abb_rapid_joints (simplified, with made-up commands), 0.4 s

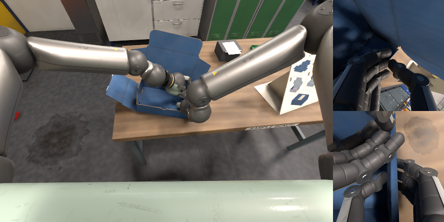R joints 101 19 -128 123 -62 -49 -75, 518 -102 37, 64 2 -77, -4 -100 -6, 5, tips 0 -8 141, 23 17 146, 0 14 146, -23 12 145. L joints 92 23 -111 103 -27 -16 -63, 572 -104 91, 36 -60 -71, 57 -46 68, 0, tips 0 7 145, 23 -4 145, 0 -6 146, -23 -3 146. Torso joints 697. Base. Head -1 58. Camera 123 -1 609, 53 -1 -85, -1 -100 0
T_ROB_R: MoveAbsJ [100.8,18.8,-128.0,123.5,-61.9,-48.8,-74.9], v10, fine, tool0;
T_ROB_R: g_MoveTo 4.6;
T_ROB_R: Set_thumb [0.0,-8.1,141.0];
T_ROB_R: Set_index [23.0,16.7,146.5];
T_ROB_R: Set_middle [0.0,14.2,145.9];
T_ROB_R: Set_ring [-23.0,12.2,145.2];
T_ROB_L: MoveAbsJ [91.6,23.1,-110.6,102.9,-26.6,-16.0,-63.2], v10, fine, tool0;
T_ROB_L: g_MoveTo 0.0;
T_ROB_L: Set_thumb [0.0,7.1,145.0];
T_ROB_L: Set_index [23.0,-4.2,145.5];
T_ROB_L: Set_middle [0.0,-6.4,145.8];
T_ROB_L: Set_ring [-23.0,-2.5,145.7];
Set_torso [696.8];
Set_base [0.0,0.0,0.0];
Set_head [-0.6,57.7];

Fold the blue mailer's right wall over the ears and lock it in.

T_ROB_R: MoveAbsJ [100.4,18.5,-128.1,123.0,-61.6,-49.0,-75.1], v10, fine, tool0;
T_ROB_R: g_MoveTo 0.0;
T_ROB_R: Set_thumb [0.0,-5.6,140.0];
T_ROB_R: Set_index [23.0,8.3,143.5];
T_ROB_R: Set_middle [0.0,10.0,144.7];
T_ROB_R: Set_ring [-23.0,12.2,146.2];
T_ROB_L: MoveAbsJ [89.5,23.3,-111.7,102.1,-24.5,-16.5,-65.4], v50, fine, tool0;
T_ROB_L: Set_thumb [0.0,4.2,143.8];
T_ROB_L: Set_index [23.0,-4.4,145.7];
T_ROB_L: Set_middle [0.0,-6.4,146.0];
T_ROB_L: Set_ring [-23.0,-2.4,145.9];
Set_base [-0.1,0.1,0.0];
